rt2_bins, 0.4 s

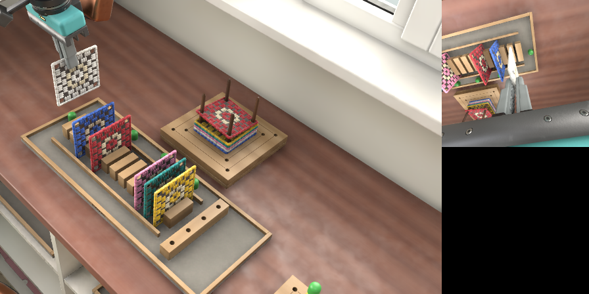R 506 -44 1010, 15 -4 -99, 16 99 -1, 5. Camera -34 -667 1593, 64 33 -70, 55 -83 11

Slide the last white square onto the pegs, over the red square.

0 155 100 140 84 135 127 254
